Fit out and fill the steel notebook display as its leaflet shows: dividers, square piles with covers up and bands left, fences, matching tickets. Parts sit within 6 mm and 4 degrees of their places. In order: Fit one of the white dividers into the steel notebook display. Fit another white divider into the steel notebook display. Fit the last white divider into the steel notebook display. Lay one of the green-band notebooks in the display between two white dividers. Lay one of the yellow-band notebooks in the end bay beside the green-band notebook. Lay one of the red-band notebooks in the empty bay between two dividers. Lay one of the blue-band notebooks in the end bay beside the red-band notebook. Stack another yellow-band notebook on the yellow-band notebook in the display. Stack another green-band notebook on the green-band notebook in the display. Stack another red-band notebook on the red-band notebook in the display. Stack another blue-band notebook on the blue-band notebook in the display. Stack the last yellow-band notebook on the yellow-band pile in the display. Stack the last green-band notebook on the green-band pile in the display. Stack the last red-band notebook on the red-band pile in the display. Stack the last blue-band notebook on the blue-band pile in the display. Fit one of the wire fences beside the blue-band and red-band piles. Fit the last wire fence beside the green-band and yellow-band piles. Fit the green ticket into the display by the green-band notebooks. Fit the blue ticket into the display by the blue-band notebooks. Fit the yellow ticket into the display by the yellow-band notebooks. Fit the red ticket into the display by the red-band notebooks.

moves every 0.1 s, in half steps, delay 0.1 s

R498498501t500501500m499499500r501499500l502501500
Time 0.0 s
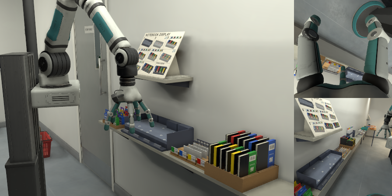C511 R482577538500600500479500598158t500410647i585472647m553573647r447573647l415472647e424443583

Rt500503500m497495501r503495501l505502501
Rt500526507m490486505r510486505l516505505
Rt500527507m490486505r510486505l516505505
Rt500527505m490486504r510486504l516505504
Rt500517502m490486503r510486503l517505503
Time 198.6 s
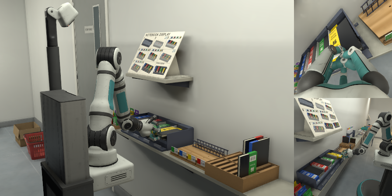C511 R516630684574538555462592487022t500500641i485504616m511524647r485526650l520508590e458518600

hold
Rt500488505m504506499r498503500
Rt500488504m507504499r494504499
Rt500488503m508502499r493504499
Rt500488503m509505500r495503499
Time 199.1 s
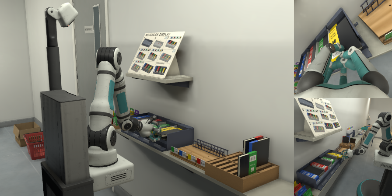C511 R516631684574539555462592487033t500490644i485504616m515526646r482528650l520508590e458518601

Rt500488502m504503501r499500498
Rt500489501m502502501
Rt500493501r501499498
Rm500499500r500499499
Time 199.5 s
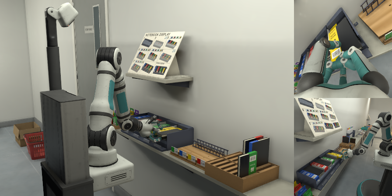C511 R516631684574539555462591487046t500478646i485504616m520529647r480529648l520508590e458518600

hold
hold
R490504493
R479508485
R475504478499502498500
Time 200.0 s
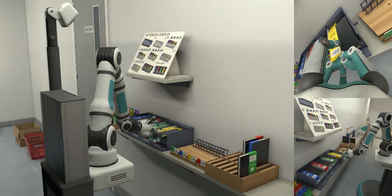C511 R515631684574539555462591487047t500475647i485504616m520529647r480528647l520508590e457518601

R476492475497506497500
R487478475492512494500
R502468479487518491500
R518472491488516493500
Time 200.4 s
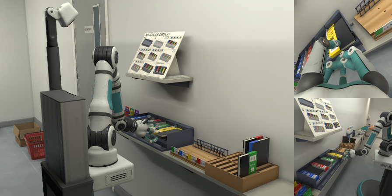C511 R511629678579538548464592485047t500475647i485504616m521529647r480528647l520508590e454517598

R526482503493510498500
R531492514498504499500
R535496519r500500499
R535498521r499500499
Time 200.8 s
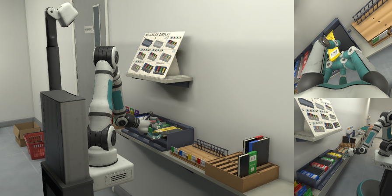C511 R517626680583539541465592483047t500475647i485504616m521528647r480528647l520508590e455517598

R533498520500500500500
R527498515r499500499
R520498511
R509498504r499500500
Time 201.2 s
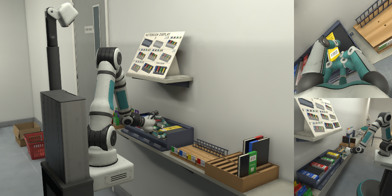C511 R523626684583539541465592483047t500475647i485504616m521528647r479528646l520508590e458518601

Rr499500502
R502498499
Rr498498502
R499496498r496498502
R479486485502502499500r494499503
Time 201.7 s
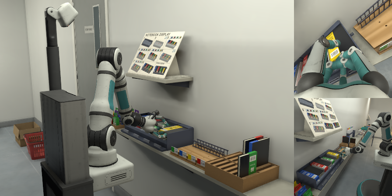C511 R524626684582539541465592482046t500475647i485504616m521528647r482527646l520508590e458518601

R460478470506506500500r493499502
R466478466518518505500r499501500
R487480468532532512500r503501498
R511480459546546514500
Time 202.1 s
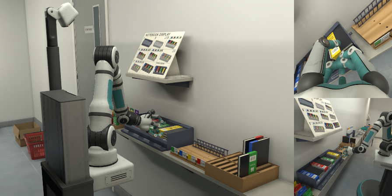C511 R518623680584538539464592487048t500475647i485504616m521528647r475527649l520508590e455516597

R529478446554558514500r503501499
R544476434557566511500
R556478426556570507500
R563480422555570503500
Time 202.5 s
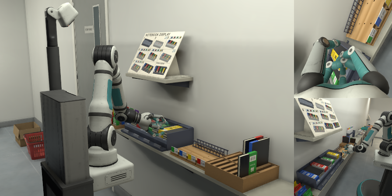C511 R523618668592536516461582542047t500475647i485504616m521528647r480528647l520508590e455516595

R568482418554572501500
R572484415554572499500
R573486413553572497500
R575488412553572496500
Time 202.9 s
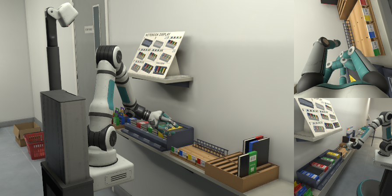C511 R538614650591538481495554584047t500475647i485504616m521528647r480528647l520508590e459516595

R576488410552572494500
R576488408551572490500
R574486409551572488500
R574486409551572488500
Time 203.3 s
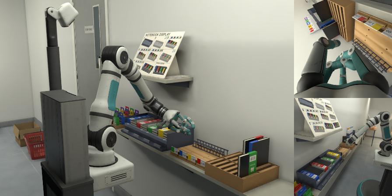C511 R554612629574548452546516587047t500475647i485504616m521528647r480528647l520508590e466517593

R573488407552572485500
R571488405549570482500
R570488403549570482500
R572488403548570480500
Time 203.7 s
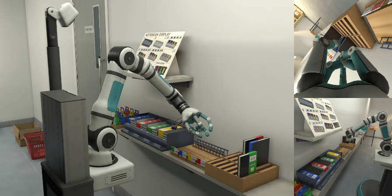C511 R570610609549563440585481549047t500475647i485504616m521528647r480528647l520508590e474517589

R572488403548570478500
R572490403548570478500
R572492403549568476500
R574492402549568474500
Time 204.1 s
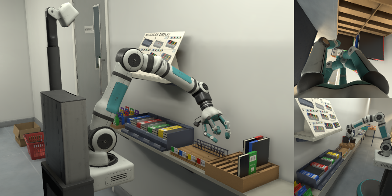C511 R585609588528579445590459487047t500475647i485504616m521528647r480528647l520508590e483519582

R573494405547566474500
R566494417542558478500
R552496433534546480500
R529498463520526488500
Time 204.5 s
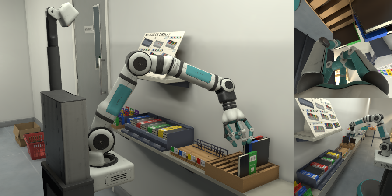C511 R599608570520590461566458437047t500475647i485504616m521528647r480528647l520508590e492522574

hold
R498498501499500498500
hold
hold
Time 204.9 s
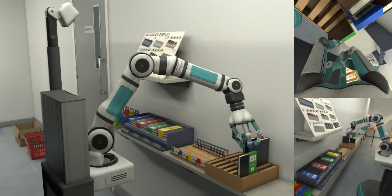C511 R605608563521593469551463423047t500475647i485504616m521528647r480528647l520508590e494523572

hold
hold
R496498501
hold
hold
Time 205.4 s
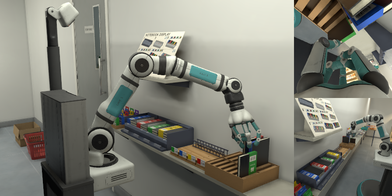C511 R605608564521593469551462423047t500475647i485504616m521528647r480528647l520508590e494523572

hold
Rm496495500r503495500
hold
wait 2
Rr501499500
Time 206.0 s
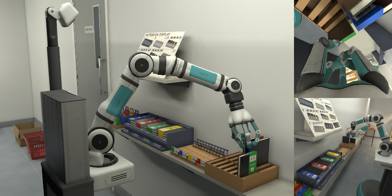C511 R605608564521593469551462423040t500475647i485504616m517524647r483524647l520508590e494523572

Rm500499500
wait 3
R498514499
R498530499
R498534499498500501500
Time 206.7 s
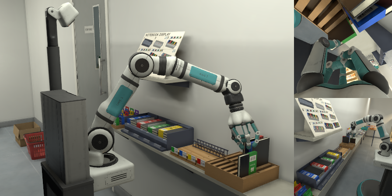C511 R605611564521593469551462423039t500475647i485504616m517523647r483523647l520508590e494523572

R498530499
R498528501
R498526501
R499526498
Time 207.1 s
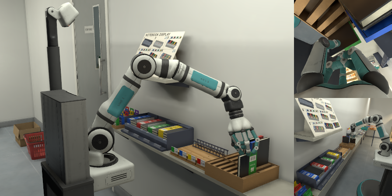C511 R605618564521592468551462423039t500475647i485504616m517523647r483523647l520508590e496524572

R499524498
R498514499
hold
R498498501
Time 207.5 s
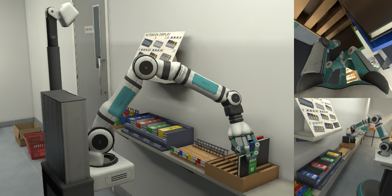C511 R605622564521592468551462423039t500475647i485504616m517523647r483523647l520508590e498526572

hold
Rt500510500m496494501r504494501
Rt500516496m495494500r505494500
Rt500519493m491488494r509488494
Rt500521489m491488493r509488493
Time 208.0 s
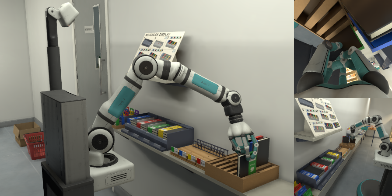C511 R605622564521592468551462423024t500487645i485504616m514519647r487519647l520508590e498525572

Rt500519488m491488492r509488492
Rt500519489m492488492r508488492
Rt500517489m493487492r507487492
hold
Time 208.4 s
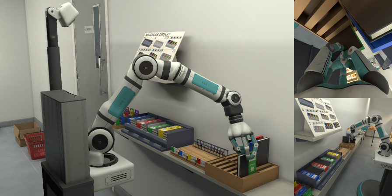C511 R605622564521593469552462423017t500491645i485504616m511518646r489517646l520508590e498526572

hold
R499496498500500500500
hold
R498498499
R498498499
R498492499
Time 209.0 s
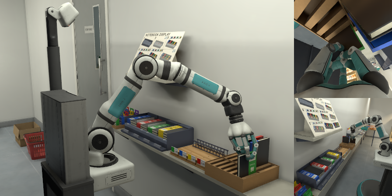C511 R605622564521593469552463423018t500491645i485504616m511518646r489517646l520508590e498526572

R498466499
R499438498
R498424499
R496422501
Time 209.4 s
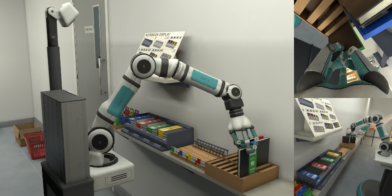C511 R605613564521593469552463423018t500492645i485504616m511518646r489518646l520508590e496524572

R490426503489496499500
R479436508479494500500
R454454528473490501500
R432470552470484504500
